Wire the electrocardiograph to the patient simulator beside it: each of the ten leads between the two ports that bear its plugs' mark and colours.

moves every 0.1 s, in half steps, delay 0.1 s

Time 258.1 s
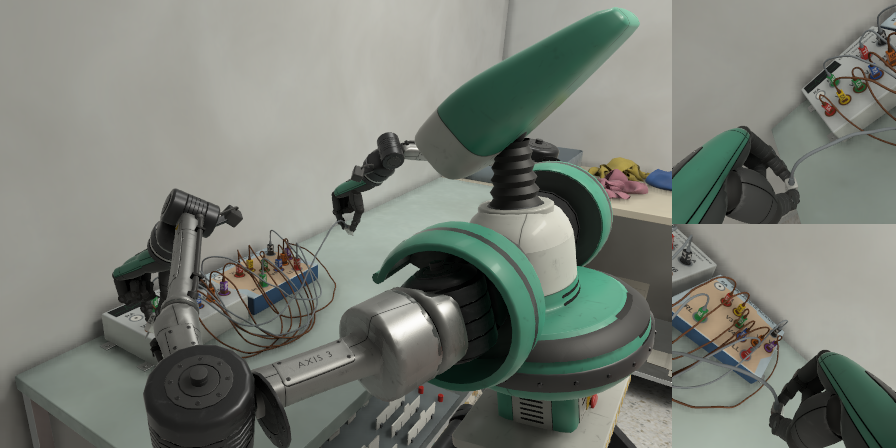C519 R504611562505600507418500557001t515535623i516559625m507545563r490544556l478542550e606570558 L425611449495600493582500443002t516465624i516442625m506455562r490457556l478458551e467586358

Le498544518
Le499548523
Le501554526
L500500500e503556529
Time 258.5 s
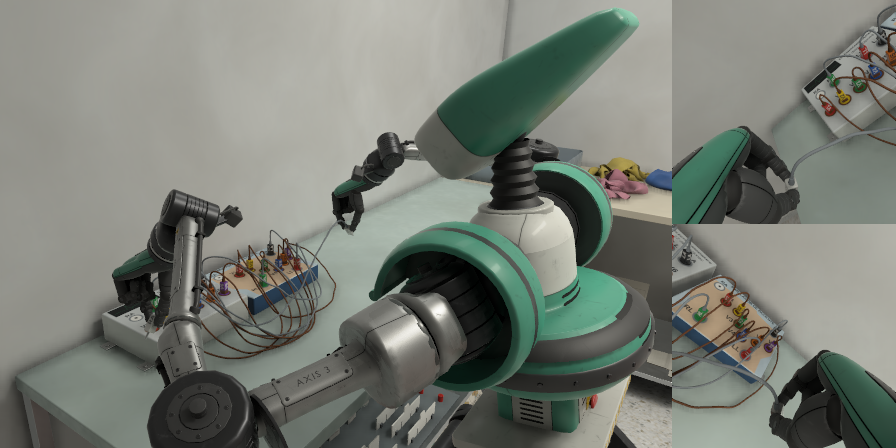C519 R504611562505600507418500557001t515535623i516559625m507545563r490544556l478542550e606570557 L425611449495600493582500443002t516465624i516442625m506455562r490457556l478458551e467596362

R491500494497500507500 L501502504504500499500e505544521
R478498486495500513500 L496500512514500500500e508526504
R453498472491500529500 L491498526530500501500t500489496
R430498456485500545500 L487498541547500501500
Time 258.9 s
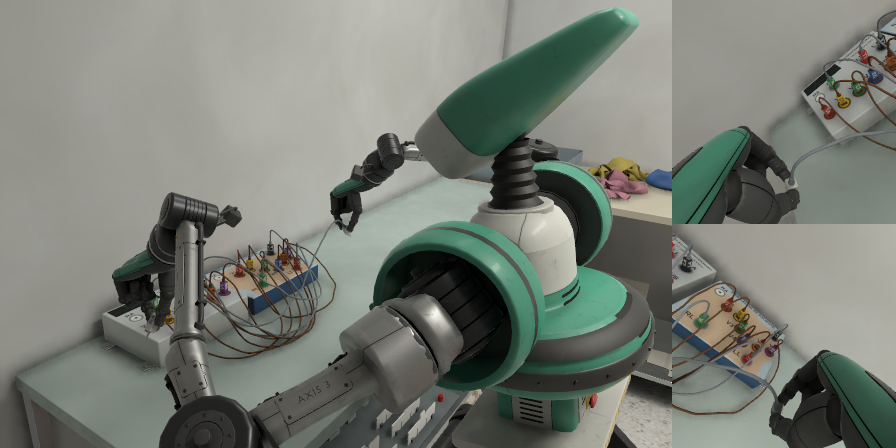C519 R500611560498600505418496557001t515535623i516559625m507545563r490544556l478542550e606571558 L424611451495600500582504443001t516465624i516442625m506455562r490457556l478458551e468603363

R413500446481500557500 L484500550557502501500
R405502445479500561500t502510497 L483502556564502501500
R401502442480498563500 L483504559566502503500
R399504444480498563500 L483506559566500503500
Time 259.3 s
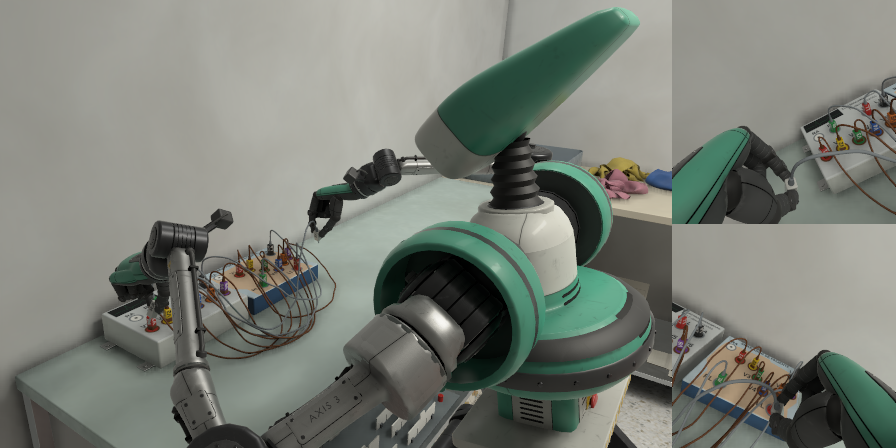C519 R481611549461592492424473559001t516536623i516559625m507545563r490544556l478542550e601576559 L421610463495591540582527449002t515465624i516442625m506455562r490457556l478458551e475611360

R395506454483498559500e436548503 L478506562560500502500
R389508470484498550500e420558497 L468508566551502503500
R384510498492498537500e411552492 L456512573535502505500
R384512526499500523500 L447512574521500505500
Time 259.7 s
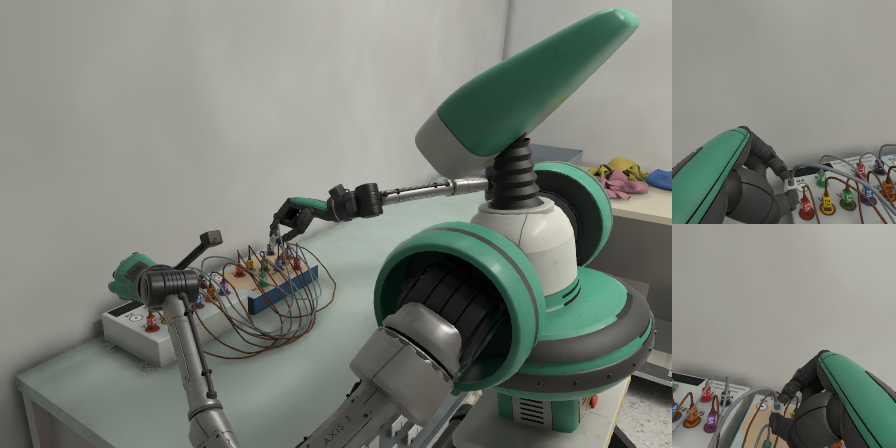C519 R458611540431570481437454563001t516536623i516559625m507545563r490544556l478542550e586586558 L416611477494569572581546462001t515465624i516442625m506455562r490457556l478458551e479623368

R389516541497500507500 L443516572506498498500t502489497
R398526547491502491500 L442522567495500489500
R423530540486502480500e415456479 L452526551486500480500
R453530528483502475500e434432483 L467526530480500475500
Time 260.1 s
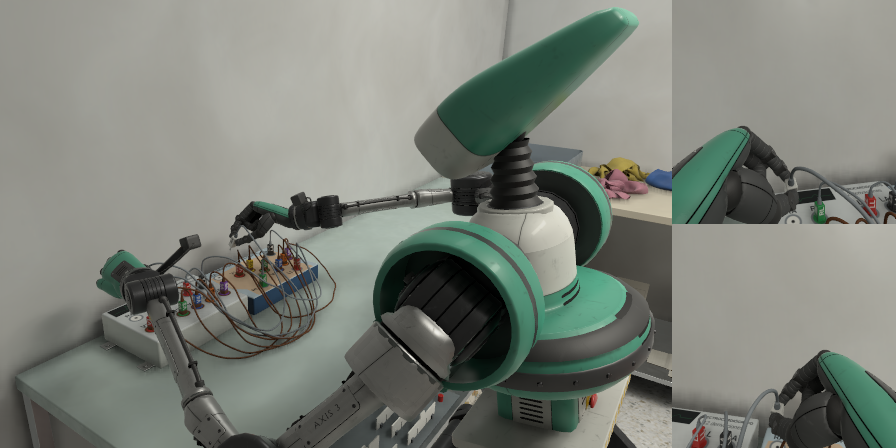C519 R436616548430568478437456564001t516536623i516559625m507545563r490544556l478542550e567585554 L404615492497567574582543464002t515465624i517442625m506455562r490457556l478458551e472622384

R477526519480502472500e446428482 L480524517478500472500
R484526516479502471500e447438476 L485522513479500471500
R483528517481502469500e446462472 L484528511479498471500
R481534518480502468500e449494470 L484534511478498469500
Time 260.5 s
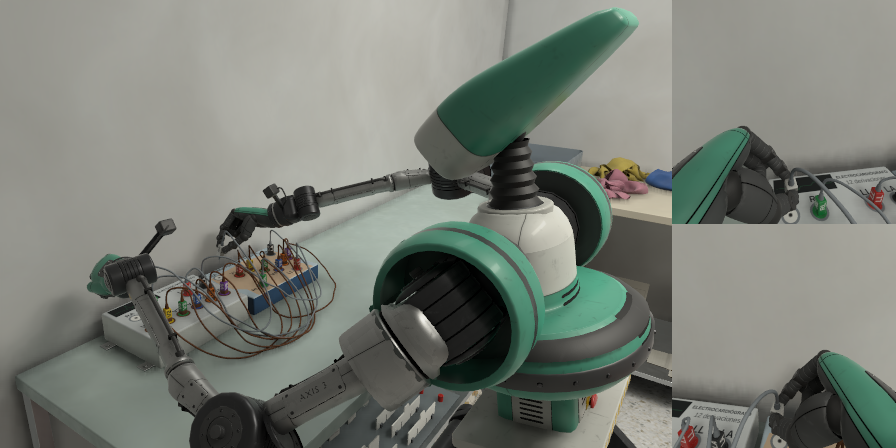C519 R431623551444577468431479569001t516536623i516559625m507545563r490544556l478542550e556573549 L400621495512576563589520459002t515465624i517442625m506455562r490457556l478458551e467616394

R484540511478500469500 L484538511478500469500
R491532504483500480500 L491528509485500482500
R497520500 L498518504493500493500
R502506499 L502506499
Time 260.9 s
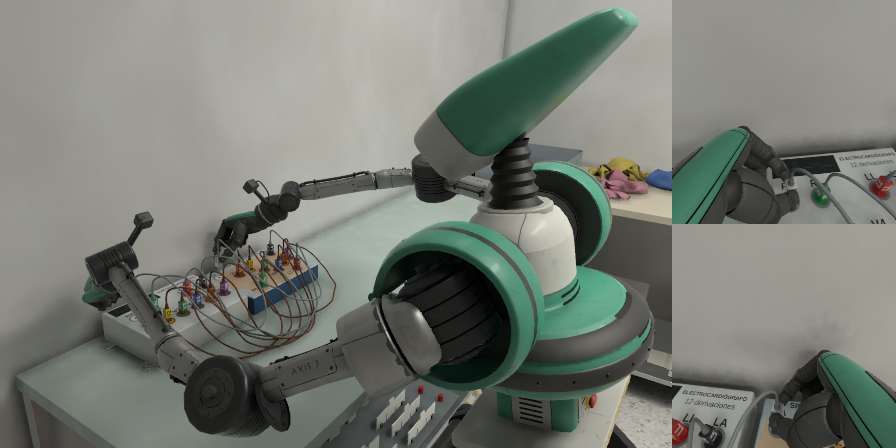C519 R428630553458581458429500571001t516536623i516559625m507545563r490544556l478542550e549577545 L397628497525581553591500458002t515465624i517442625m506455562r490457556l478458551e465611401

hold
Rt500509497
Lt503489497
hold
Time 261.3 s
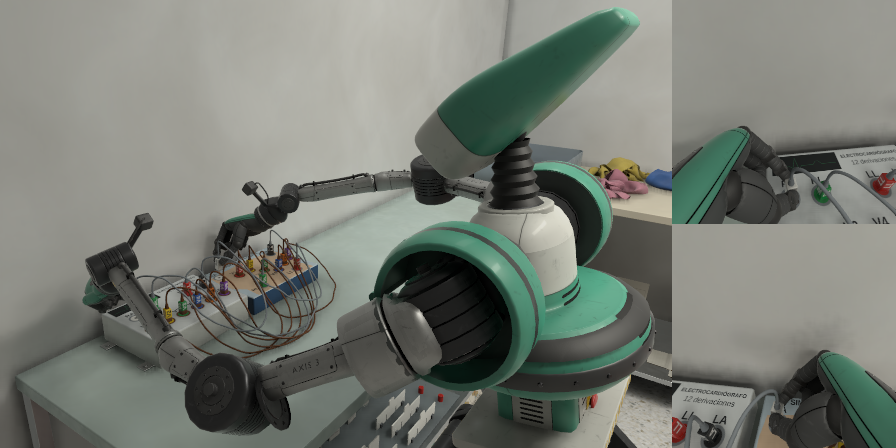C519 R428631553458581458430500571001t515536623i516559625m507545563r490544556l478542550e549577545 L398628497525581553591499458002t515465624i517442625m506455562r490457556l478458551e465611401

R500502500502500496500 L500498500497500500500
R498506501503500493500 L498498501494500499500
R497508500 L500502503
R498510501 L500506500
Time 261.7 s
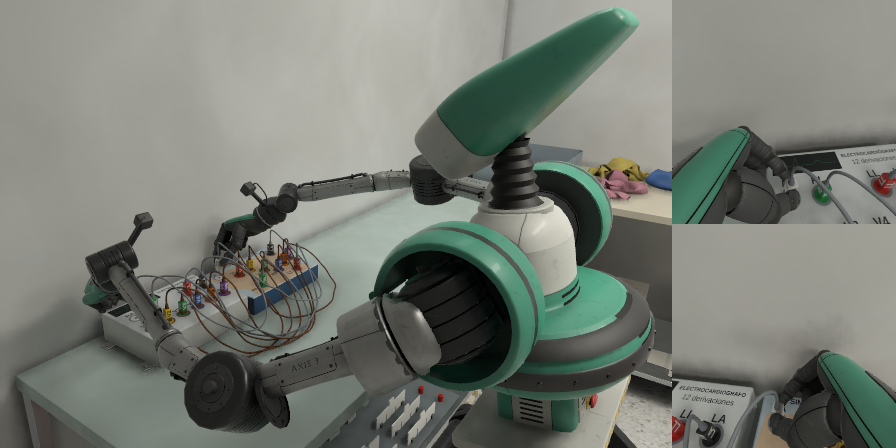C519 R428631553461582459430501571001t515536623i516559625m507545563r490544556l478542550e548577544 L397629497526582551591498458002t516465624i517442625m506455562r490457556l478458551e464610402

R500508500 L500508500
R500506500 L499506498
R502506499 L500506500
R500506500502500499500 L500506500498500501500
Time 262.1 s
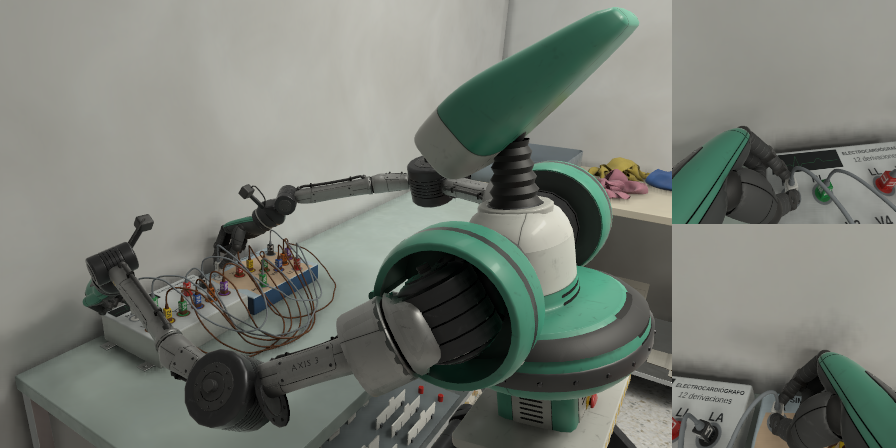C519 R428633553461583459430501571001t515536623i516559625m507545563r490544556l478542550e548578544 L397630497526582551591498458002t516465624i517442625m506455562r490457556l478458551e465611402

R500504500509498491500 L501504502489500505500
R498502497516498484500 L502502503479500508500
R495500496519500479500 L503500505472502512500
R495500496519500479500 L503500505472502512500
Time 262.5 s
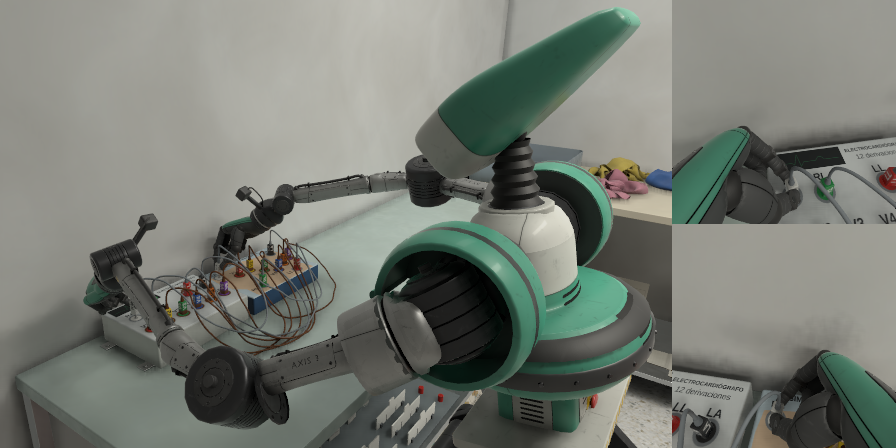C519 R428634553467588465429501570001t515536623i516559625m507545563r490544556l478542550e544576541 L397630497522587543591498458002t517465624i517442625m506455562r490457556l478458551e464608404

R499500498514500485500 L502502503481500508500
R500500500
L500502500
hold
